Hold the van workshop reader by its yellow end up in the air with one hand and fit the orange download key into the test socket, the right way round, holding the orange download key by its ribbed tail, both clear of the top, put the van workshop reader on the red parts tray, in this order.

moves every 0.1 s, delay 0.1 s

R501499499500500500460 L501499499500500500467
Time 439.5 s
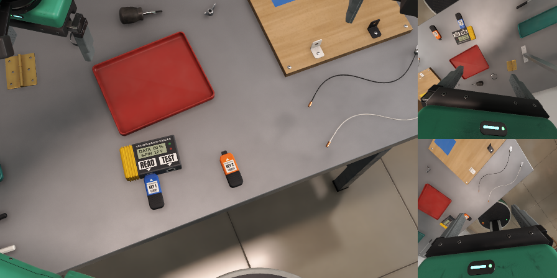C570 R566657353500600499597500477110e641614298 L442660346500600500403500523110e387634276

R497503496501499500460 L502502497499496500500
R492509492503497500460 L503506495498490499500e500506503
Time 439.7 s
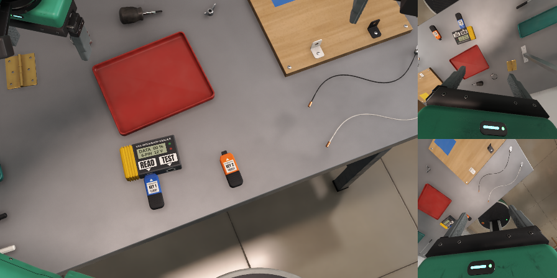C570 R566657353500600499597500477087e641614298 L442660346500600500403500523089e388634276

R484517486505495500468 L505513491496483499500e499512504
R478524482507493501500 L507519489494476498500e499516505
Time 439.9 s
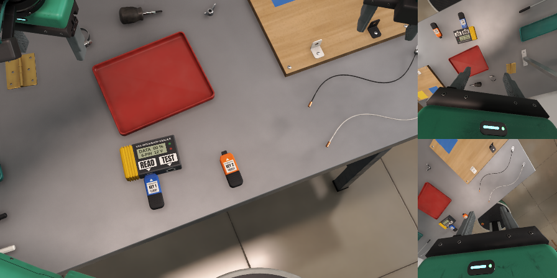C570 R564659352500600502598500480049e641615298 L442662345501600498401501514077e387635276

R473528479509491501500 L509522487492472498500e498515502
R473529478509490501500 L509523487492470498500
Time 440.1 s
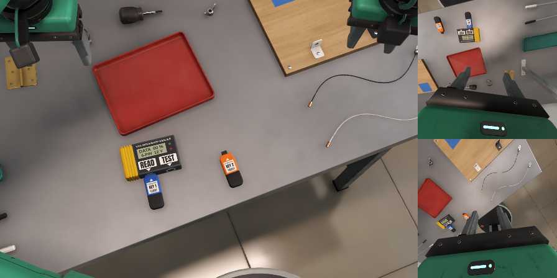C570 R558665348499600507599502485044e641616299 L444666343503600493400502495077e387638277

R473528478509491500500 L509521487493470498500
R473528478509491500500 L510522487493470497500
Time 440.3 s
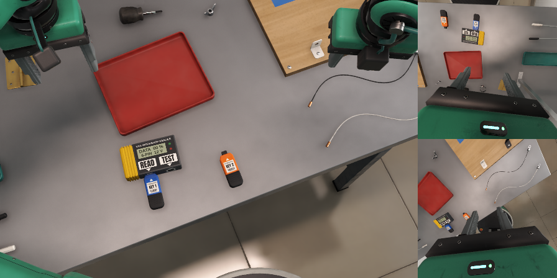C570 R553671344499599514600502493044e640617300 L446671340506599488404502473077e386641277

R472528478509491501500 L511523487493470496500
R472529477508491501500 L511523488493470496500
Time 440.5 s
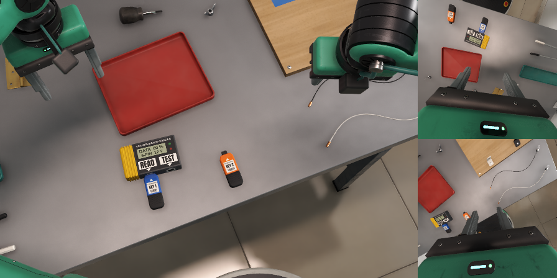C570 R547677339498598520600502499044e638618301 L447676338511598485412502453077e386644276

R473529478508491501500 L512523487494470495500
R472528478509491501500 L512523487495470494500
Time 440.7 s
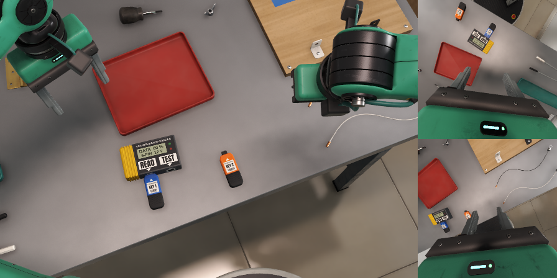C570 R541684335496597525600503506044e635620303 L450681336517597483424502435077e385648274

R472528478509491501500e476505509 L513523486496470494500
R472528477509491501500 L513523487496471493500
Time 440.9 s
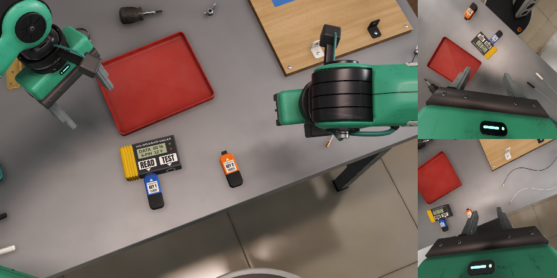C570 R535690331494595531599502512044e631621305 L452686333525596484440502420077e383653270

R472528478508491501500 L513524487497471493500e495523474
R473529478508491501500 L513525487497470493500
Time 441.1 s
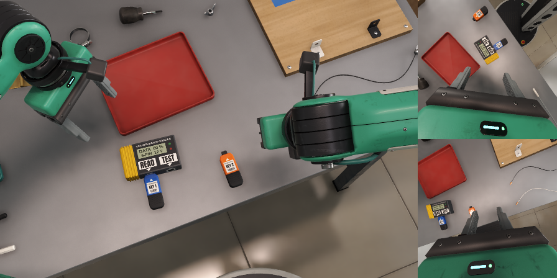C570 R529696326491593537598502519044e626622307 L455692330532594488458502409077e382658266

R475532479507492501500 L513527487497470492500
R477535480506494501500 L513531487498470492500
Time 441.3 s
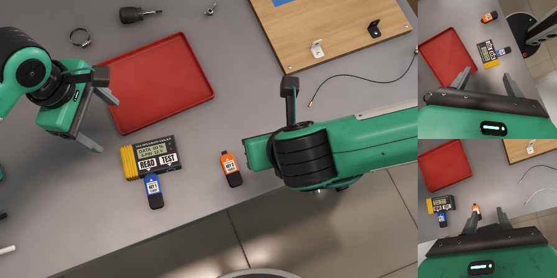C570 R523702322488590541597501525044e620624309 L457697328539592494479502402077e381662260

R480534484505495501500 L512535488499473493500
R483532486504496501500 L511537489500478495500
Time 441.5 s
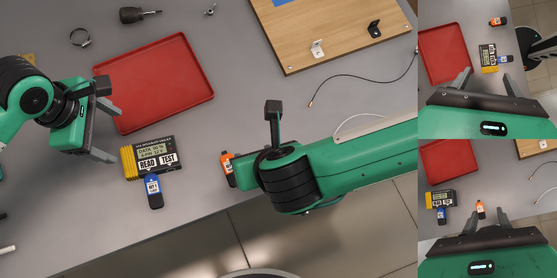C570 R518710318487589544596500529044e613627311 L460704325545589501501501400077e381668252

R487527489503497501500 L508532491500484496500e500503477
R491521491502498501500 L506525493500489497500e499494485
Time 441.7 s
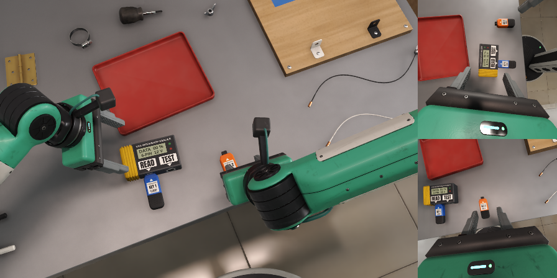C570 R515717316485587546595500532044e608632313 L462712323547588508515500401077e381671246

R495513494 L503516496500494498500e499493492
R498506496 L502508498501497499500
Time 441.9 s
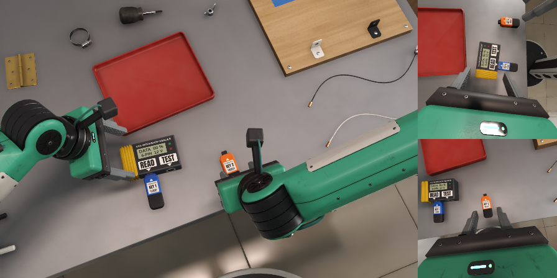C570 R513721315484587547594500533044e604635314 L463717322548587511522500402077e381670242

R499502498
R500500498500499500500
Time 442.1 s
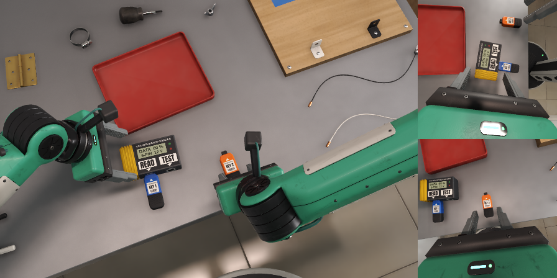C570 R513722314484587547594500533044e603636314 L463718322549586512523500403077e381670241

hold
hold
